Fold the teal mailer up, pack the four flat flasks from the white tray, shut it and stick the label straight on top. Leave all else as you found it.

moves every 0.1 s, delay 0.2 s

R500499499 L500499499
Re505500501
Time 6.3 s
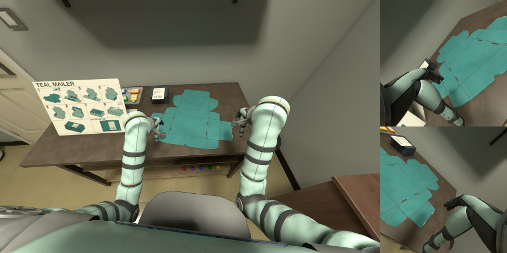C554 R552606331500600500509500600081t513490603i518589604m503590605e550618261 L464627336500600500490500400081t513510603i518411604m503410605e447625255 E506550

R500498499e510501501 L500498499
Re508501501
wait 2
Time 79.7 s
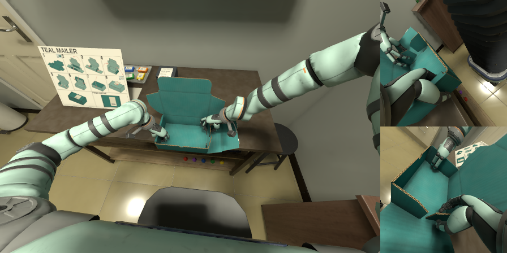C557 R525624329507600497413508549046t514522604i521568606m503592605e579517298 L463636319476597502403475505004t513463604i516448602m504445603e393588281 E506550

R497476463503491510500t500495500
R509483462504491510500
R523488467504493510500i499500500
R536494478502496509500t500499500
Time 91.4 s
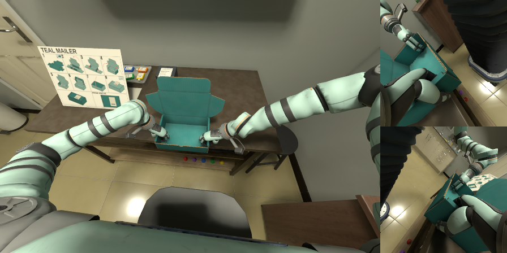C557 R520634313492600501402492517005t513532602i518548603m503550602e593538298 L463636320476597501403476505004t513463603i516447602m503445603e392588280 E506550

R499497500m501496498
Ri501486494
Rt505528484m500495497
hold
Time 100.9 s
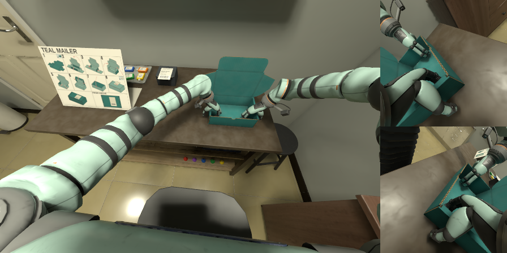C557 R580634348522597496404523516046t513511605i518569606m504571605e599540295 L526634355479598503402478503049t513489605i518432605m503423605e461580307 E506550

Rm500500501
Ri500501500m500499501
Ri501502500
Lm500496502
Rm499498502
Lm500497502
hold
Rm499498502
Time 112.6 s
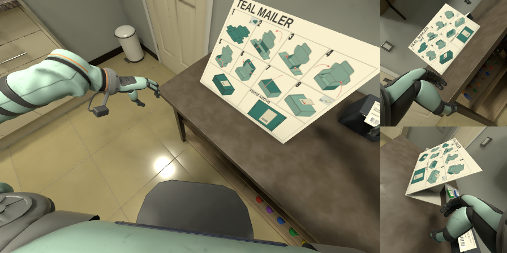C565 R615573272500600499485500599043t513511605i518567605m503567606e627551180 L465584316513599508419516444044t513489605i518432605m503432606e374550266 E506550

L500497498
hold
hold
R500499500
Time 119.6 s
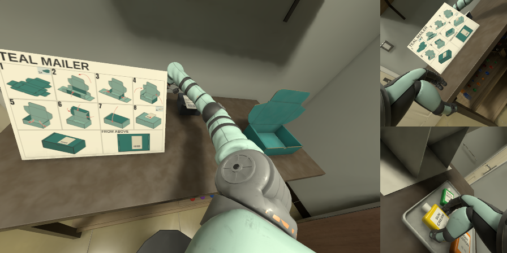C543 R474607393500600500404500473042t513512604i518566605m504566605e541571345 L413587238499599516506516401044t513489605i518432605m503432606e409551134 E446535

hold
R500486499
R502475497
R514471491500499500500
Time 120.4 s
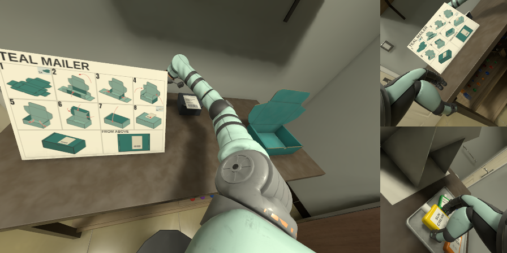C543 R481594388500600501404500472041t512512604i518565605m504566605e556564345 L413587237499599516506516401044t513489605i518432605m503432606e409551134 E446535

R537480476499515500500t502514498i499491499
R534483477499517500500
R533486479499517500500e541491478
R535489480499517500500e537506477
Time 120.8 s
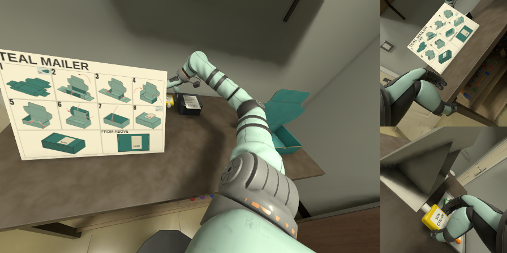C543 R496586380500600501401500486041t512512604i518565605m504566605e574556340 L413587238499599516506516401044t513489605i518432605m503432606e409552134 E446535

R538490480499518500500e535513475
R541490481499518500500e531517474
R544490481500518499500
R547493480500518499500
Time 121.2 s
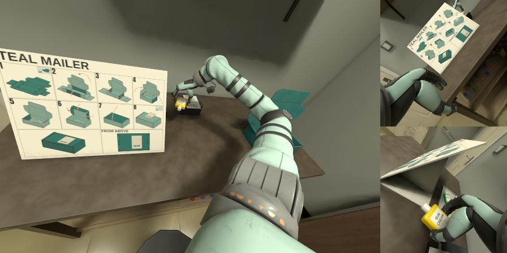C543 R511581371500600501401499513041t513511604i517565605m504565605e592557330 L413587238499599516506516401044t513489605i518432605m503432606e409551134 E446535

R547494480499518500500
R548494480499518500500
R548494481499518499500
R548495481499517499500
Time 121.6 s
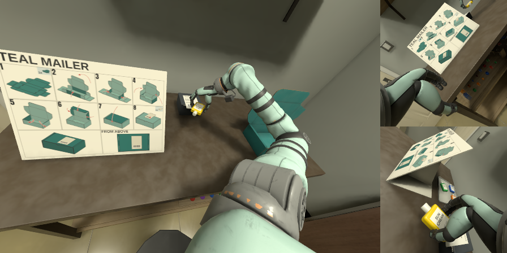C543 R533578362499600501409499542041t513511604i517565605m504565605e609566310 L413588238499599516506516401044t513489605i518432605m503432606e408552135 E446535

R549496480499517499500e520505456
R550497480500518499500e516506455
R549498481500518499500e513504453
R549498481499518500500e509502455
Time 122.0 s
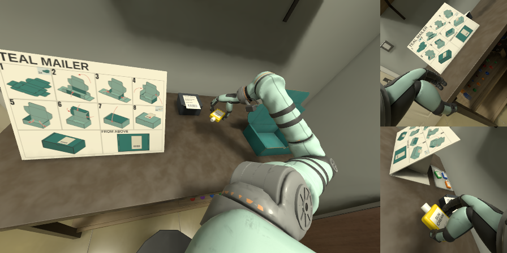C543 R554577354500600501424499565041t513511604i517565605m504565605e618569291 L413588238499599516506516401044t513489605i518432605m503432606e408552135 E446535

R549499482499518500500e506504456
R547500483500518499500t500514498e503503459
R545500484500518499500e501502461
R544501486499518500500e498504469
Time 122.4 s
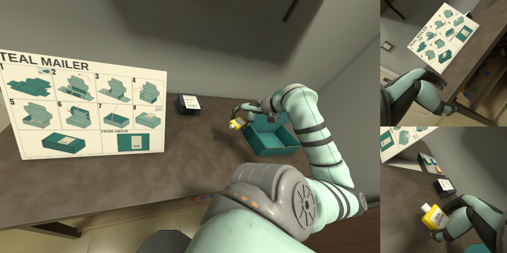C543 R575577346499600501444499583041t513511604i517565605m504565605e620571271 L413588238499599516506516401044t513489605i518432605m503432606e408552135 E446535

R542503490499518500500e497505475
R538503495500518499500
R537504499500518499500
R535505504500518500500
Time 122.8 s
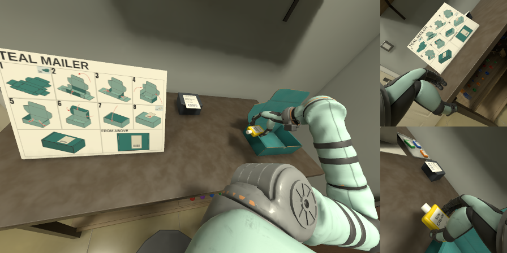C543 R592577342499600500465500594041t513511604i517565605m504565605e620572262 L413587238499599516506516401044t513489605i518432605m503432606e408552135 E446536

R533505509500518500500
R531506514500518499500e500504508
R530506518500517499500e501506514
R529506522500517499500
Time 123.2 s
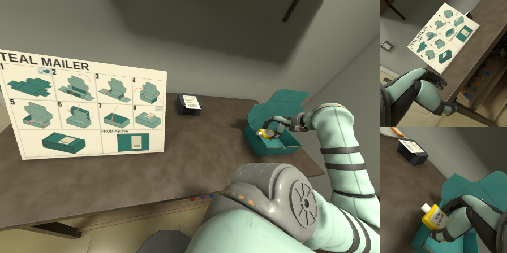C543 R609581345499600500496500600041t513511604i517565605m504565605e619573259 L413588238499599516507516401044t513489605i518432605m503432606e408552135 E446535

R526506523501517500500
R516504514501511500500
R505500505
hold
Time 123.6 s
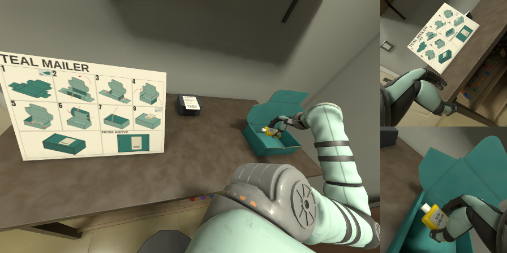C543 R620585354499600500520500598041t513511604i517565605m504565605e619574266 L412588238499599516507516401044t513489605i518432605m503432606e408553135 E446535

hold
R500517501
R500536503e488531501
R499541504e485535501
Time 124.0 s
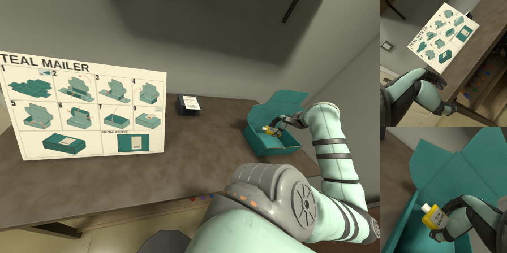C543 R620585355500600500522500598041t513511604i517565605m504565605e619574266 L412588238499599516507516401044t513489605i518432605m503432606e408553135 E446535

R499539503e485530502
R500529501500500499500e487524498
R501519500
R501509499
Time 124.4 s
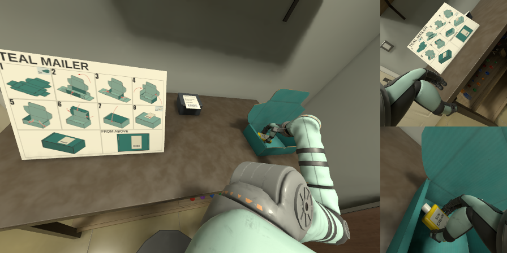C543 R620602356500600500522500598041t513511604i517565605m504565605e614587266 L413588238499599516506516401044t513489605i518432605m503432606e408552135 E446535

hold
hold
hold
Rt500507499i500495499m500497499
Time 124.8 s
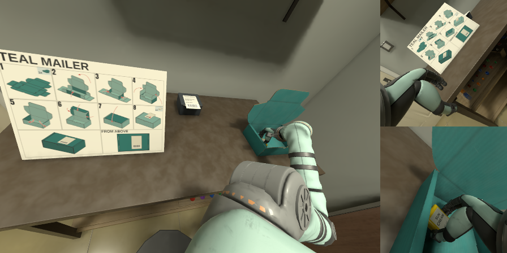C543 R620607356501600500522500598041t513511604i517565605m504565605e611591266 L413588238499599516506516401044t513489605i518432605m503432606e408552135 E446535

Rt501500500i500499500m500499500
Rt500499500i500501500m500501500
Rt500499500i500502500m500502500
Rt500499500i500503500m500503500
Rt500498500i500503500m500503500
R500499499t500494500i500507500m500507500
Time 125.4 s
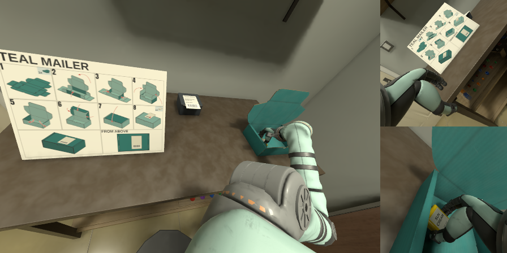C543 R620607356501600500522500598046t513509604i518567605m504567605e611591266 L413588238499599516506516401044t513489605i518432605m503432606e408552135 E446535

Rt500495500
Rt500497500
hold
hold
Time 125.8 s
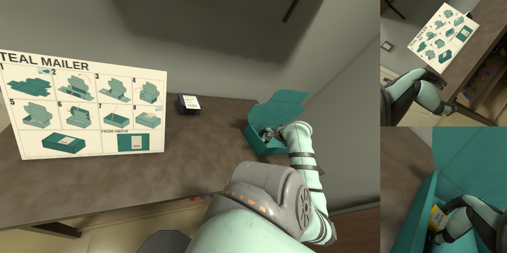C543 R620607356501600500522500598057t513504604i518574605m504574606e611591266 L413588238499599516506516401044t513489605i518432605m503432606e408552135 E446535

hold
R501488499
R501468499
R498456498500499501500
R495453495500498501500e515468503
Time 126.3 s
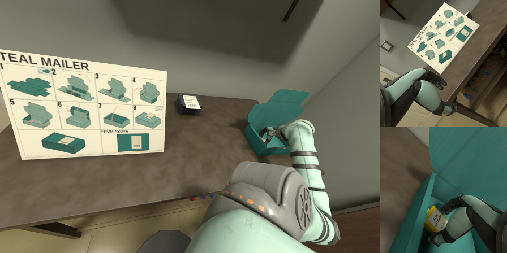C543 R620601356501600500522500598058t513504604i518574605m504574605e614586266 L413588238499599516506516401044t513489605i518432605m503432606e408552135 E446535

R488461487500494501500
R476474475500488502500
R467483470501484504500
R464489473500483504500e498498482
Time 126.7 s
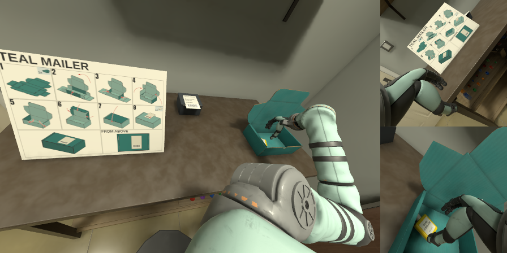C543 R614585350499600500512500599058t513504604i518574605m504574605e619575262 L413588238499599516506516401044t513489605i518432605m503432606e408552135 E446535

R462492481499483504500e499499492
R460494489499482505500e500499501
R458497496499482505500
R456498502499482505500
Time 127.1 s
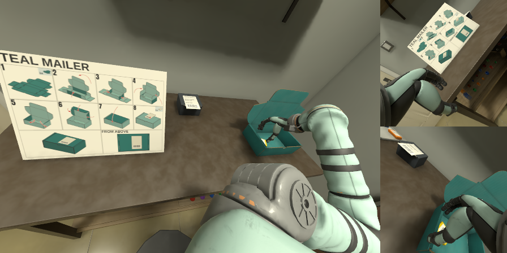C543 R599581342495600499489500599058t513504604i518574605m504574605e618574258 L413588238499599516507516401044t513489605i518432605m503432606e408552135 E446535

R454499508499483505500e503500528
R452500513498484505500e501501537
R452501517498485505500e499500542
R453501518499486505500e496500543
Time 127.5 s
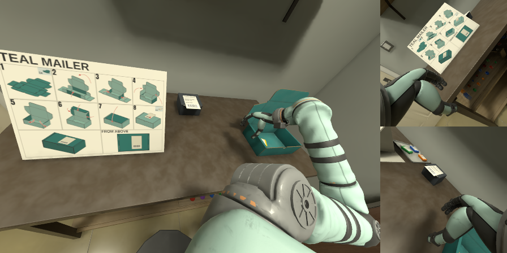C543 R576581345489599494461501592058t513504604i518574605m504574605e620573270 L413588238499599516507516401044t513489605i518432605m503432606e408552135 E446535

R454501518499488505500e492500545
R453501518498489504500e490501546
R453501518498490504500
R453500519499490504500
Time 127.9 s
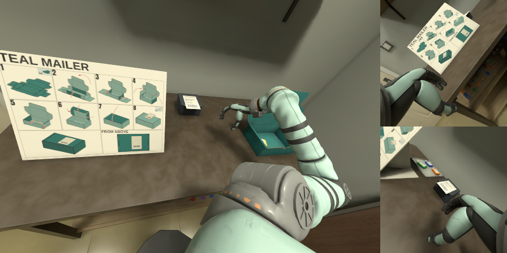C543 R557582352485598489445501584058t513504604i518574605m504574605e618573284 L413588238499599516507516401044t513489605i518432605m503432606e408552135 E446535

R453500520499491504500
R454501520498493504500
R454502520498495503500e475497541
R454503521498496504500e472497539
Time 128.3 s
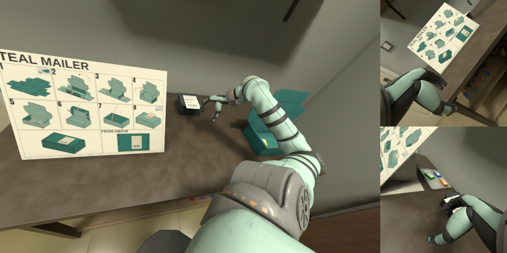C543 R536582360482597483434501575058t513504604i518574605m504574605e612570304 L413587238499599516506516401044t513489605i518432605m503432606e408552135 E446535

R455504522498497504500
R456505523498499504500
R458507525498502505500
R460510528498506505500
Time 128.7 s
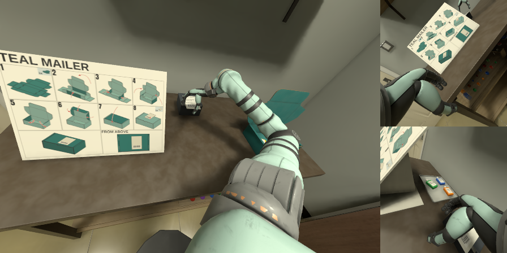C543 R513585371478595477429501571058t513504604i518574605m504574605e597566324 L413588238499599516507516401044t513489605i518432605m503432606e408552135 E446535

R462511531498510505500
R464510532498514505500e469497522
R465509533498516504500e466501521
R465509535499517504500e464505519
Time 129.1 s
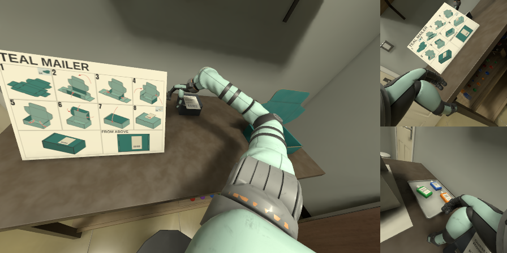C543 R496590384469592475439501580058t513504604i518574605m504574605e584562335 L413588238499599516506516401044t513489605i518432605m503432606e409552134 E446535

R465507535500518504500e460512517
R465506535500518504500
R464505534500518503500
R464504534501518503500
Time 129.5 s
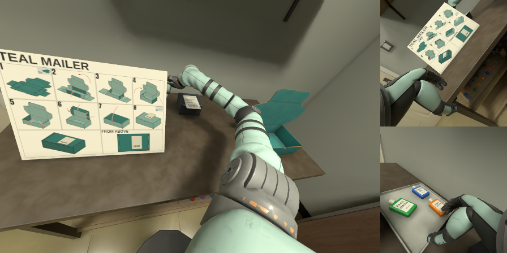C543 R480594400459589482462501592058t513504604i518574605m504574605e567566342 L413587238499599516506516401044t513489605i518432605m503432606e409552134 E446535

R471502525502514502500
R485500510501507501500
hold
R501498499
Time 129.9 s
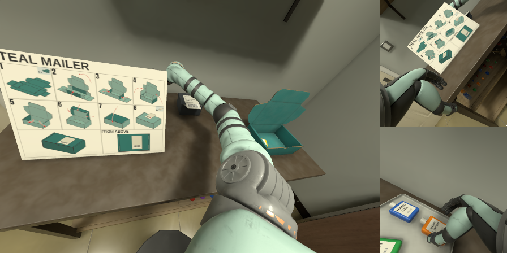C543 R469596410455588490480501598058t513504604i518574605m504574605e553569345 L413588238499599516506516401044t513489605i518432605m503432606e409551134 E446535

hold
R500506499
R501518499501500500500
R502524500
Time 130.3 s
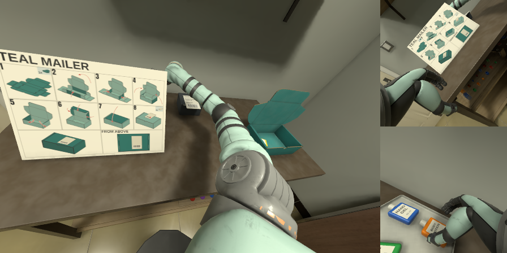C543 R468597411454588491481500598058t513504604i518574605m504574605e551570345 L413588238499599516506516401044t513489605i518432605m503432606e409552134 E446535

R502521500
R501513499
hold
hold
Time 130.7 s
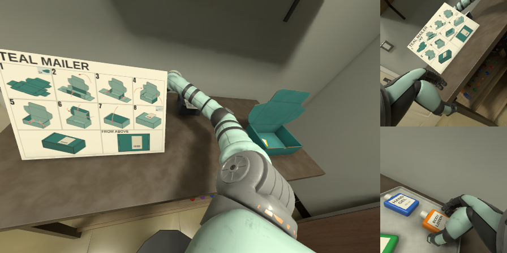C543 R469606411454588491481500598058t513504604i518574605m504574605e551574344 L413587238499599516506516401044t513489605i518432605m503432606e409551134 E446535

hold
Rt500506500i500495500m500495500
hold
Rt500506500m500495500
Rt499505500i500495500m500495500
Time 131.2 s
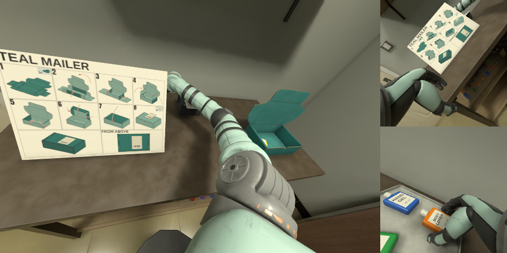C543 R469606411454588491481500598056t513505604i518573605m504573605e551574344 L413588238499599516506516401044t513489605i518432605m503432606e409551134 E446535

Rt499504500i500495500m500495500
Rt500504500i500495500m500495500
Rt500502500i500499500m500499500
Rt501508499i500497499m500498499
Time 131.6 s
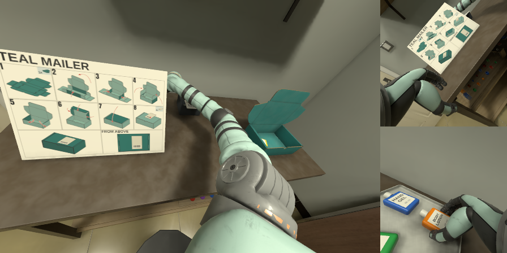C543 R469606411454588491481500598044t513511605i518567605m504567606e551574344 L413588238499599516506516401044t513489605i518432605m503432606e409551134 E446535

Rt501514498i500493499m500497499
Rt501514498i500492499m500496499
Rt501514498i500491499m500494499
Ri500490499
hold
Rt501514498
hold
R501492499
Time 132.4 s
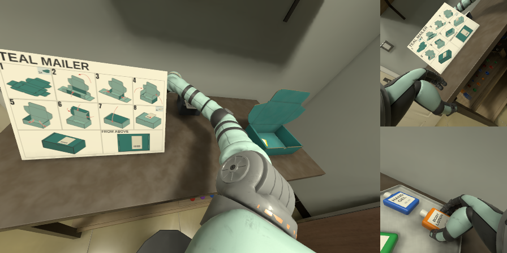C543 R469606411454588491481500598041t513512604i518566605m504566605e551574344 L413587238499599516506516401044t513489605i518432605m503432606e409551134 E446535

R501480499
R506474491500497500500
R516474479500491500500
R525477470500486500500
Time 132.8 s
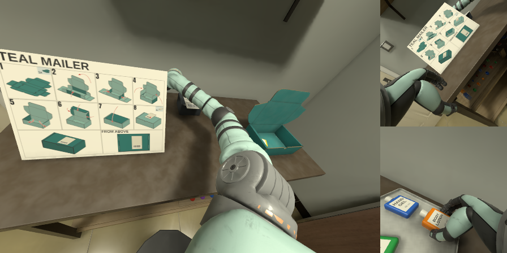C543 R469601410454588491480499598041t513512604i518566605m504566605e552573344 L413587238499599516506516401044t513489605i518432605m503432606e409551134 E446535

R529481464500483500500
R531485461499482500500
R531486459499482500500e538488486
R531485459499483500500
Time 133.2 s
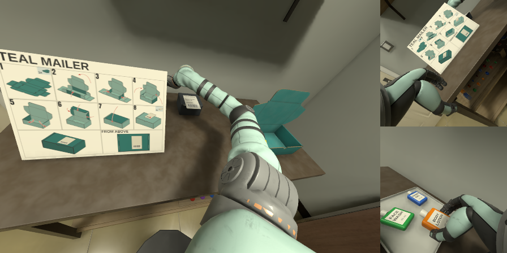C543 R482592395458589481457499590041t513512604i518566605m504566605e572563341 L413587238499599516506516401044t513489605i518432605m503432606e409551134 E446535

R532485460499484500500
R533486460499486500500
R536487462499489500500
R539488464500493500500
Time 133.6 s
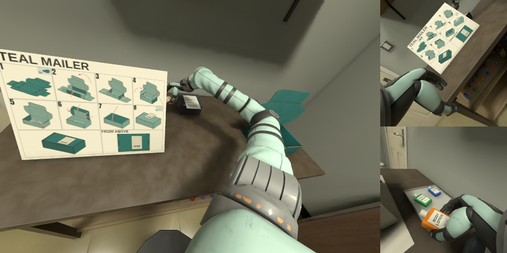C543 R496587377463588471437499578041t513512604i518566605m504566605e588562332 L413588238499599516506516401044t513489605i518432605m503432606e409552134 E446535

R541490466500496500500e529516470
R542492468e527515468
R544493470499500499500e527511465
R546494472499503499500e526510461
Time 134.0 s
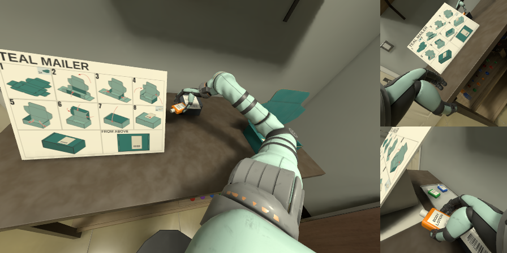C543 R513583362465588470432498573041t513512604i518566605m504566605e602569318 L413587238499599516506516401044t513489605i518432605m503432606e409552134 E446535

R547495474499505500500
R548496476499506500500
R549496478499508499500
R551496480499510499500
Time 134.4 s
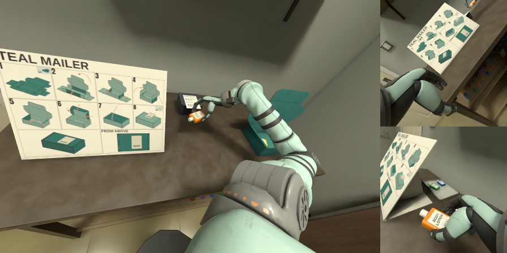C543 R533581351463588472437498578041t513512604i518566605m504566605e613573299 L413587238499599516506516401044t513489605i518432605m503432606e409551134 E446535

R551497482500511500500e511506450
R551498484500512500500e507506451
R553498486499513500500e504503454
R554499488499514499500
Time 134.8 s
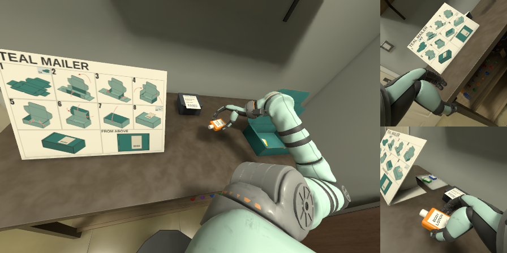C543 R552580345459588478449498586041t513512604i518566605m504566605e618575282 L413587238499599516506516401044t513489605i518432605m503432606e408552135 E446535

R554499491500515499500
R554499494500516500500
R554499497500517500500e497500475
R554500500500518500500e496501482
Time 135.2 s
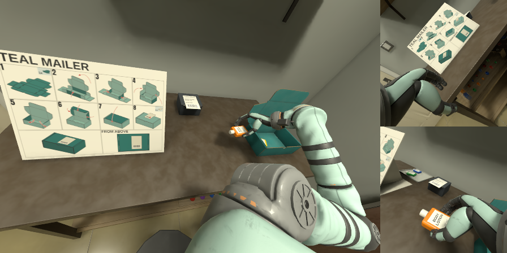C543 R578581341455588488472499596041t513512604i518566605m504566605e618575260 L413588238499599516507516401044t513489605i518432605m503432606e408552135 E446535

R554501503499518500500e498500488
R554501506499517499500
R553502509500516499500
R552502512501516499500
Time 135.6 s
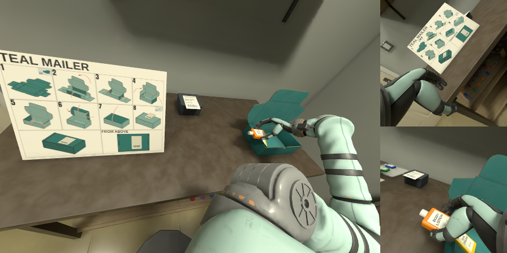C543 R601581343453588499498500600041t513512604i518566605m504566605e618575255 L412588238499599516507516401044t513489605i518432605m503432606e408552135 E446535

R551502515500516499500e502500511
R551503517500515500500e502501516
R550504518500514500500e503498519
R550503519500514499500e503496521
